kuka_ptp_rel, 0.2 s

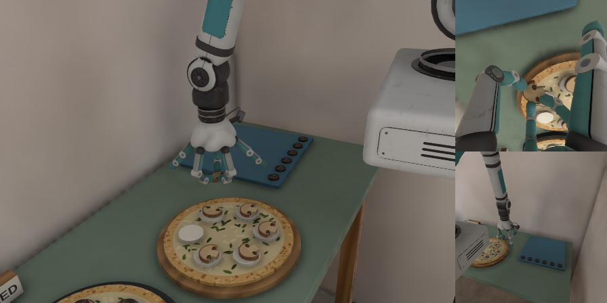R joints 0 46 116 -1 18 -113, 507 2 82, 0 0 -100, -40 92 0, 30, tips 0 -24 133, 108 -35 133, 13 18 133, -13 18 133, -109 -35 132. Torso joints 859. Base. Camera 107 694 574, 41 -78 -47, -89 -44 -5

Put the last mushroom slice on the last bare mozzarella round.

PTP_REL {A1 -5.77, A2 0.47, A3 -0.24, A4 0.18, A5 -0.14, A6 6.36}
GRIP(28.4)
